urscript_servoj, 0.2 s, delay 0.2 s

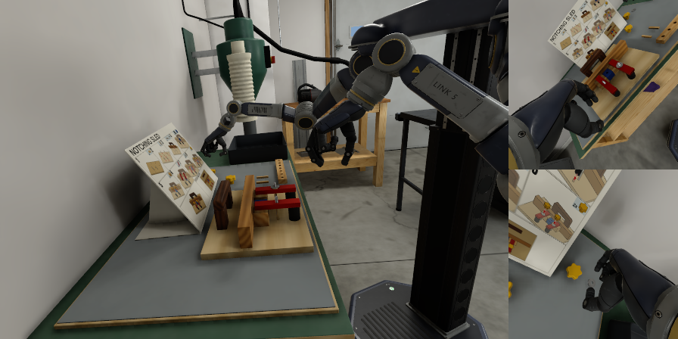R joints 58 58 -38 48 37 -61 -9, 574 -596 91, 2 1 -100, 92 -39 1, 23, tips 16 21 107, 17 73 108, 6 44 74, -10 40 66, -21 39 59. L joints 35 55 -62 119 50 -94 21, 422 57 216, 0 1 -100, -76 64 0, 38, tips 15 -20 124, 24 -73 125, 7 -73 125, -10 -40 66, -21 -39 60. Torso joints 633. Base. Camera 775 545 417, -30 -90 -33, -93 35 -11
servoj([1.0142, 1.0048, -0.6554, 0.8430, 0.6518, -1.0610, -0.1489]) # right
rq_move(195) # right
set_thumb([0.016, 0.021, 0.107]) # right
set_index([0.017, 0.073, 0.108]) # right
set_middle([0.006, 0.044, 0.074]) # right
set_ring([-0.010, 0.040, 0.066]) # right
set_little([-0.021, 0.039, 0.059]) # right
servoj([0.6082, 0.9629, -1.0813, 2.0751, 0.8806, -1.6375, 0.3608]) # left
rq_move(154) # left
set_thumb([0.015, -0.020, 0.124]) # left
set_index([0.024, -0.073, 0.125]) # left
set_middle([0.007, -0.073, 0.125]) # left
set_ring([-0.010, -0.040, 0.066]) # left
set_little([-0.021, -0.039, 0.060]) # left
set_torso([0.633])
set_base([0.000, 0.000, 0.0000])

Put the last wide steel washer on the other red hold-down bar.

servoj([0.8928, 1.0734, -0.6218, 0.4340, 0.5541, -0.7689, -0.0048]) # right
servoj([0.6091, 0.9624, -1.0813, 2.0762, 0.8811, -1.6382, 0.3607]) # left
rq_move(152) # left
set_little([-0.021, -0.039, 0.059]) # left
set_base([0.000, 0.000, 0.0002])
